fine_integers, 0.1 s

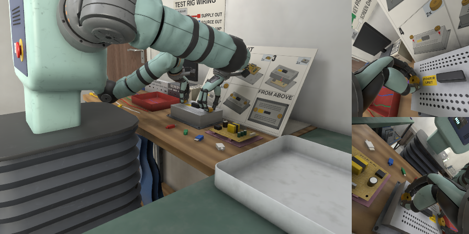R 480 -74 882, 0 0 -100, -98 18 0, 17, tips 14 24 104, 20 54 105, 5 54 104. L 480 76 881, 0 -1 -100, -82 -57 0, 16, tips 13 -24 104, 21 -52 105, 5 -53 105. Base. Camera -141 -713 1144, 56 76 -32, 80 -60 -1
47997,-7409,88209,-20077,24152,36,1683,1351,2448,10413,1985,5361,10469,491,5423,10417,47961,7635,88096,27783,-14554,30,1647,1267,-2384,10423,2053,-5241,10483,489,-5341,10523,0,0,0

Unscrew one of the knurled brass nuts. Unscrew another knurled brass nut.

47881,-7354,88226,-20066,24186,-49,194,1251,3648,10113,1886,4961,10369,491,5023,10317,47774,7583,88055,27796,-14688,-77,167,1367,-3484,10123,1953,-4641,10283,489,-4641,10223,9,-4,-1
